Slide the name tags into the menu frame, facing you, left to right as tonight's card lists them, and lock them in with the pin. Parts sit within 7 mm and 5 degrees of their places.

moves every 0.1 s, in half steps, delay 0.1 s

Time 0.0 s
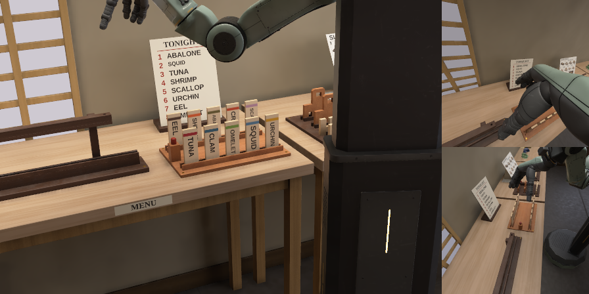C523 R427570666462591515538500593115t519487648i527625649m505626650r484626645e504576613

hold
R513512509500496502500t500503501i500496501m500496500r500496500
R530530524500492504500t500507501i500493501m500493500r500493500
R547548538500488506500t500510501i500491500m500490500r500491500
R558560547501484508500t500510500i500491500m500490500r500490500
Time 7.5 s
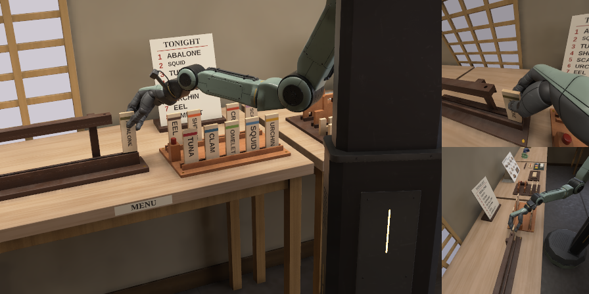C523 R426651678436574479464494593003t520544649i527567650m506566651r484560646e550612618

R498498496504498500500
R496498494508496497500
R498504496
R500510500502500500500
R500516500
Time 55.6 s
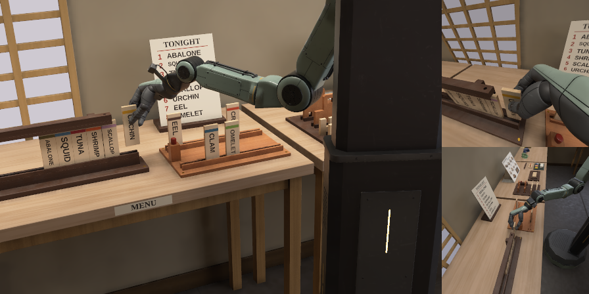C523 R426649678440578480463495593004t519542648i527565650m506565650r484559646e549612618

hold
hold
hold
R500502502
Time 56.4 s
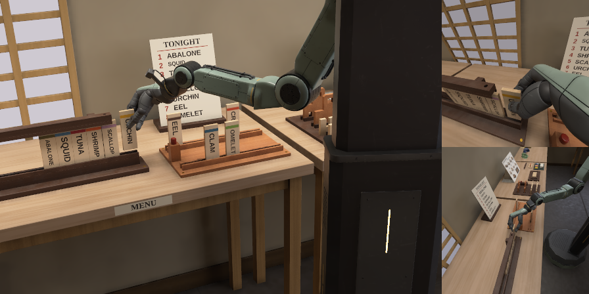C523 R425651678440578481464495593004t519542648i527565650m506565650r484559646e548611618

R500518498
R498520500
R496518500
R492514497
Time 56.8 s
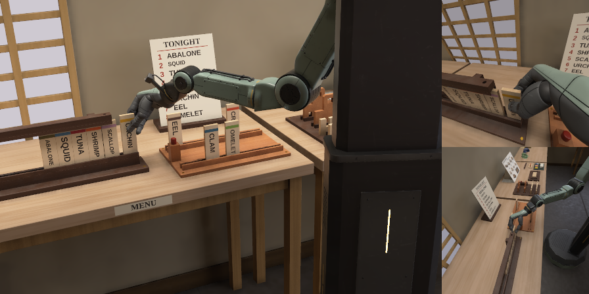C523 R425655678440578482465495594004t519542648i527565650m506565650r484559646e548611618

R485506493
R475502488
R465500485
R463500485t503519493r501497499
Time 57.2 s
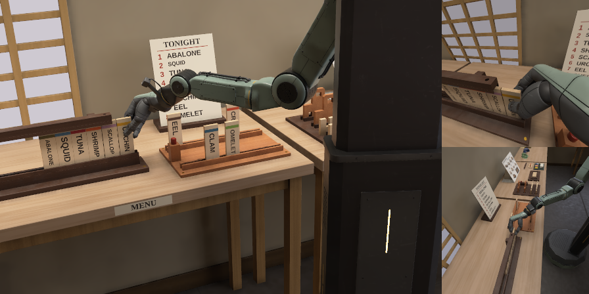C523 R422657676440578482465495594004t519542648i527565650m506565650r484559646e545610618

R463498485
R467498487
R473498490
R485498493
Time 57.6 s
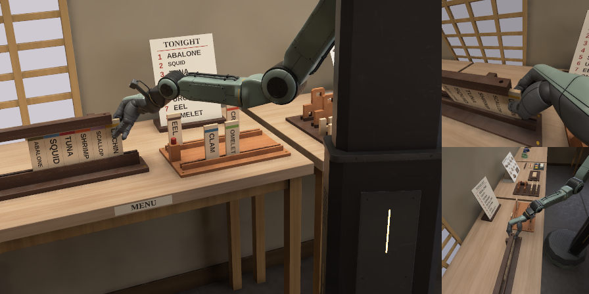C523 R414657673440578482465495594004t520542648i527565650m506565650r484558646e539606619

Rm500494498r500498499
R500500500
hold
Rt502515495i500490497m500496498r500499499
R500500500t501505499i500497499m500499499r500499500
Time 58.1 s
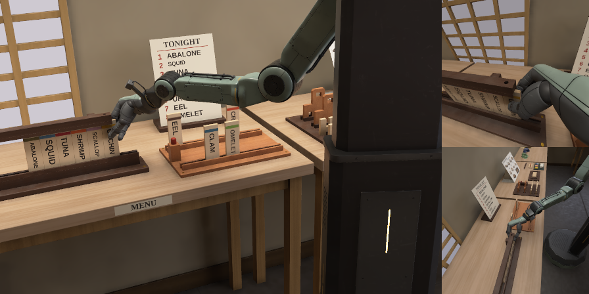C523 R412657672440578482465495594004t520542648i527565650m505565650r484558645e537605619

R498502500t500499500i500500499m500501500r500501500
Ri500501500
Ri500501500m500501500r500502500
Rt500500499i500501500r500502500
R502498500t500497500i500503500m500503500r500504500
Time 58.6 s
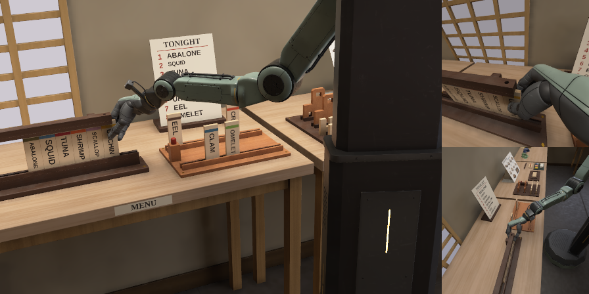C523 R411657672440578482465495594007t520540648i527567650m505566650r484559645e537605619

R512492505t500493500i500508500m500508500r500509500
R527482510t500491501i500511500m500512500r501509499
R545462516t500491500i500511500m500512500r500512500
R562448525t500495500m500507500r500510500
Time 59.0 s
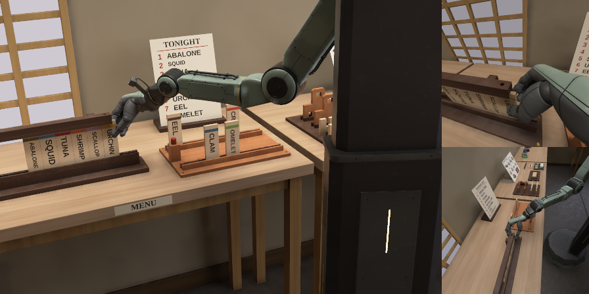C523 R415654674440578482465495594025t520532649i527576650m505577650r485569645e539607619

R573446536498500502500t500499500r499511501
R580452546t500501500
R585464557498498504500
R586476567498496504500
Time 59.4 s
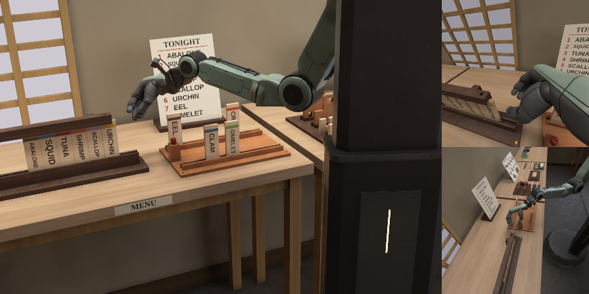C523 R432643682439577482466495594032t520530648i527581650m505581650r484581646e550612618

R586490569498498504500r500501500
R586498569498498504500
R586510569
R584518567500500502500
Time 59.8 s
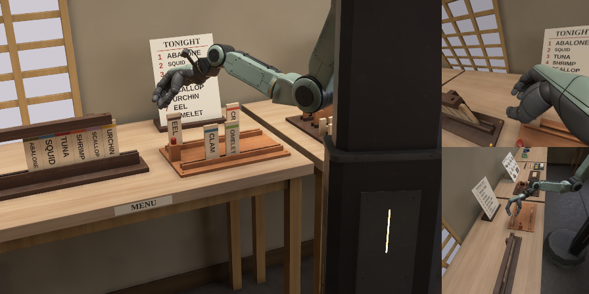C523 R448641695437575480464495593032t520530648i527581650m505582650r484582646e560615621

R575522558500500502500
R562520547
R536512529500500500500
R513504511
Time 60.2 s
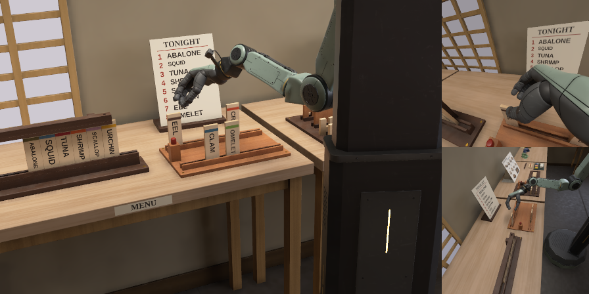C523 R466645709436574479464495593032t519530648i527581650m505582650r484582646e566616624

R500500502500500500500
hold
hold
hold
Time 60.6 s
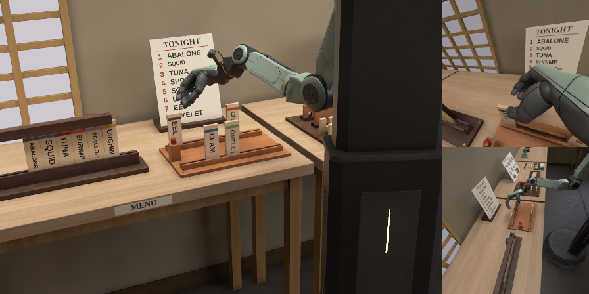C523 R466645710436574479464495593032t520530648i527581650m505582650r484582646e567615625

R492518497t500503500i500496500m500496500r500496500
R481538491t500504500i500494500m500495500r500494500
R475552490500502500500t500504500i500494500m500494500
R475556490t500504500i500494500m500494500r500494500
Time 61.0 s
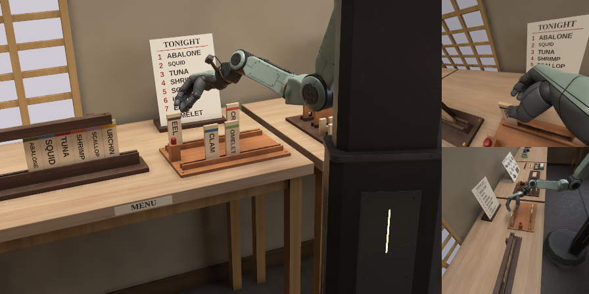C523 R464651709436574479464495593025t520533648i527577650m505577650r484578646e566615625

R481550491t500503500i500494500m500494500r500494500
R488542495t500503501i500494500m500494500r500494500
R494538497t500504501i500494500m500494500r500494500
R496532498t500505500i500494500m500494500r500494500
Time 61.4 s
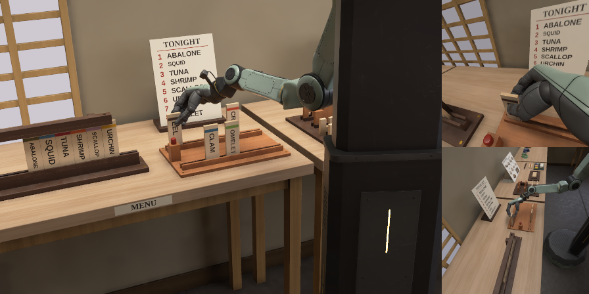C523 R460662707435574479464495593013t520537649i527569650m505570650r484571646e564615625

R496518500t500507500i500494500m500494500r500494500
R498504500t500507499i500495499m500495499r500495500
Rt500508497i500495497m500498498r500494500
Rt501516494i500491496m500497497
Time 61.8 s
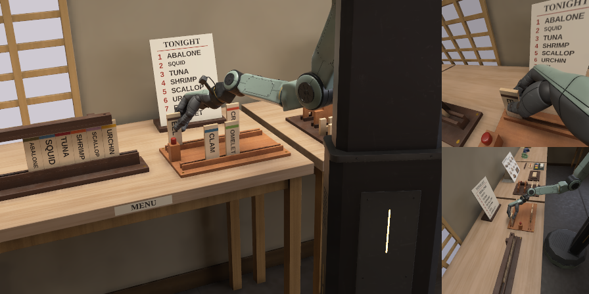C523 R459665707435573479464495593006t520540650i527565651m505565651r484564646e563614626

Rt502522492i499488495m501495497
Rt502520493
R500494500i499487495m501493497
R500468500
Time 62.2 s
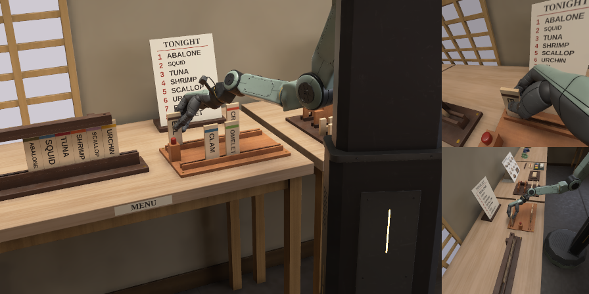C523 R459665707435574479464495593004t520543648i527565650m506566650r484560646e563614626

R498440498
R489416489
R476410476
R452432456
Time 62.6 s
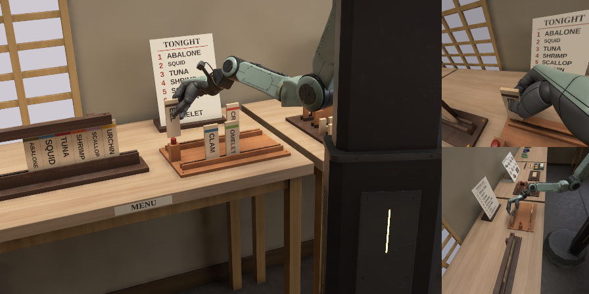C523 R458653706435574480465495593004t520543648i527565650m506565650r484560646e564615624

R433462439
R422484430
R420496428
R422504428500498500500
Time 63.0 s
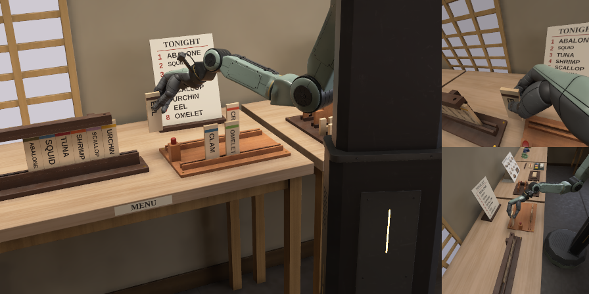C523 R443643692436574480465495593004t520543648i527565650m506565650r484560646e559615621

R424510432
R437530447
R455544466
R477534484
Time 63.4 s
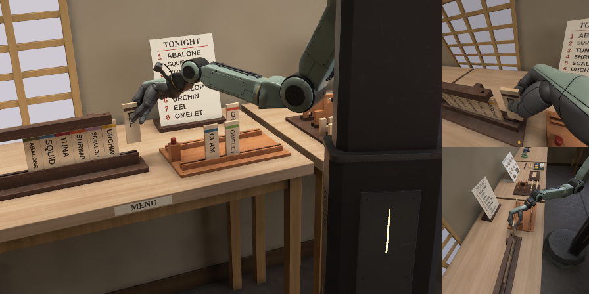C523 R429646680436574479464495593004t520543648i527565650m506565650r484560646e552613618

R494514497
hold
hold
hold
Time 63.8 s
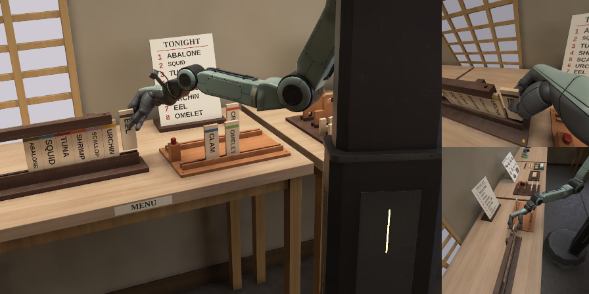C523 R426651678436574479464495593004t520543648i527565650m506565650r484560646e550612618

hold
R500504500
R502508500502502502500
R502514500
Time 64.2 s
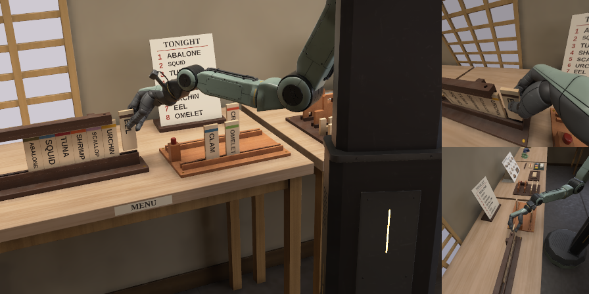C523 R426651678436574480464494593004t520543648i527565650m506565650r484560646e550612618

R502520498
R498520498
R496518498
R492512497
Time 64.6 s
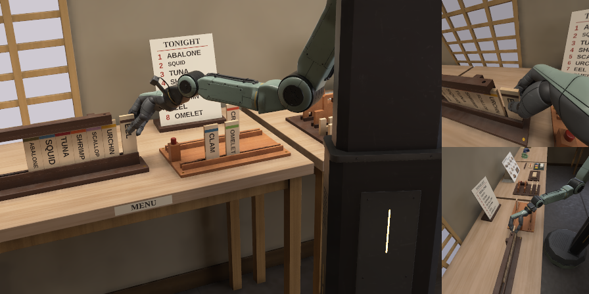C523 R425655678435573480465494593004t520543648i527565650m506565650r484560646e550612618

R486506495
R475502490
R467500487
R463500485
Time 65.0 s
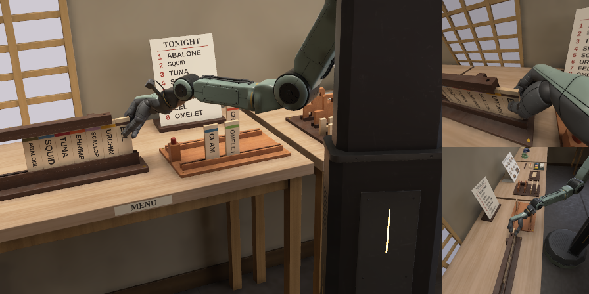C523 R421657676435573480465494593004t520543648i527565650m506565650r484560646e547611618

R463498485500502502500
R467500487
R473500488
R486498495
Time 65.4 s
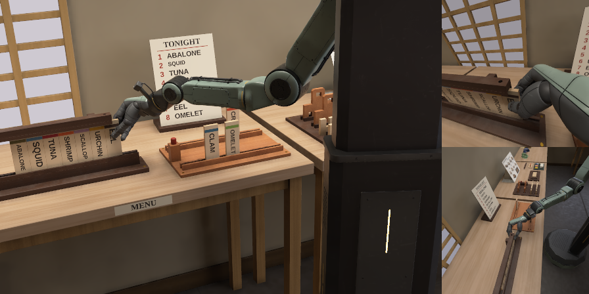C523 R413657673434573481465493594004t520543648i527565650m506565650r484560646e541608618

R496498498
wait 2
R500500500t501510497i500493497m500497498
R498502498t499500500i500499500m500499500
Rt500499500i500501500m500501500r500501500
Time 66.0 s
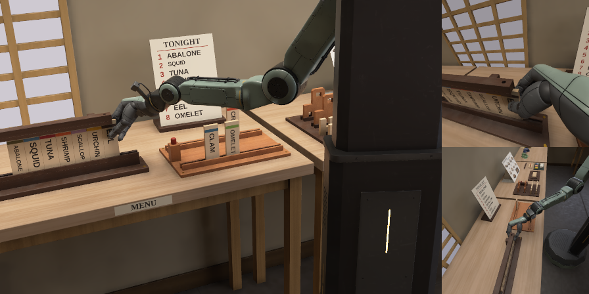C523 R412657672434573481465493594004t520542648i527565650m506565650r484560646e539607619

hold
Rt500500499i500501500m500501500r500502500
R502498502t500499500i500501500m500501500r500502500
R512492505t500496500i500505500m500505500r500505500
R527482510t500492500i500510500m500510500r500512500
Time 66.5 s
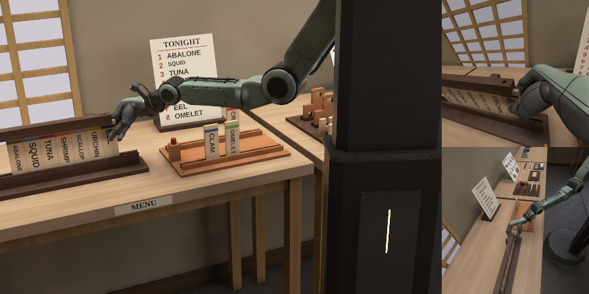C523 R412657672434573481465493594008t520540648i527568650m506567650r484562646e539607619

R545464516t500490500i500512500m500512500r501511500
R562450523i500509500m500510500r500514500
R578446524500498500500t500497500r500511500
R590454523
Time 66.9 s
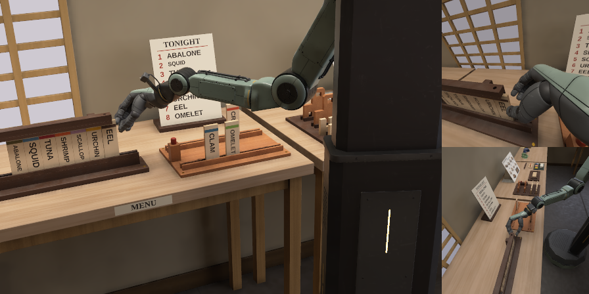C523 R421650676434573481466493594030t519530649i527580650m506580650r484575646e547611617

R600468516500498498500t500501500
R605480511500500496500
R607488509500500496500
R609490509
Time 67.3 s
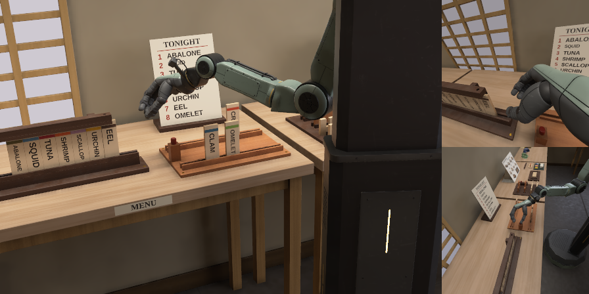C523 R443642680435574481465493594032t519530648i527581650m506582650r484583646e562617613

R609494509500498498500
R609498509500498496500
R609502509
R607504509
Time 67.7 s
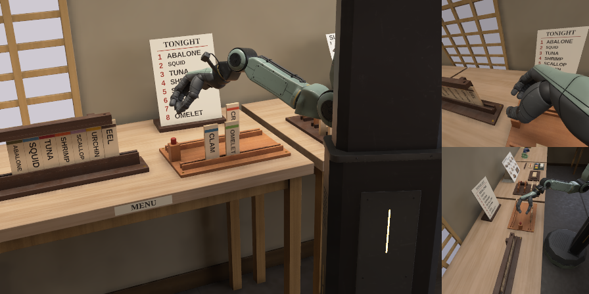C523 R467640681437575481464494593032t519531648i527581650m506582650r484583646e576621606

R607510509500498498500
R609514509500498496500
R609516511
R605516511500500498500
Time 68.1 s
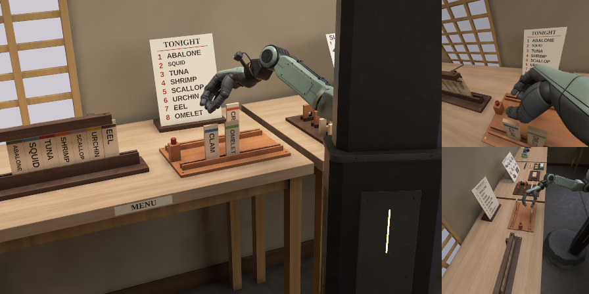C523 R490642683438576481464494593032t519531648i527581650m506582650r484583646e586622598

R595516508
R579514506500500498500
R549510506
R518504505
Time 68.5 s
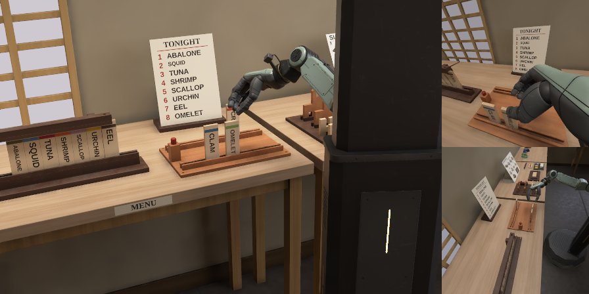C523 R511645685439576481464494593032t519531648i527581650m506582650r484583646e589622590

hold
hold
R492520497t500503500i500495500m500496500r500496500
R483538493t500505500i500494500m500495500r500494500
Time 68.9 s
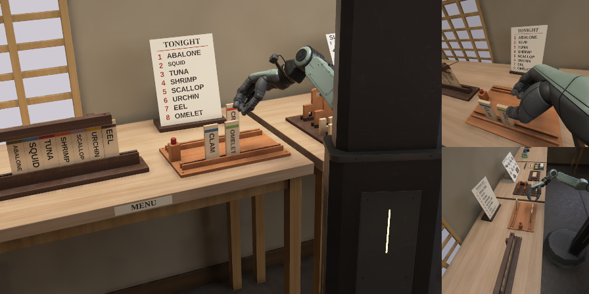C523 R513645685439577481464494593032t519531648i527581650m506582650r484583646e589622590

R477550492i500493500m500495500r500494500
R475556492500502498500t500504500i500493500m500495500r500494500
R479552492t500503500i500493500m500495500r500494500
R488544495500500500500t500503500i500493499m500495500r500494500
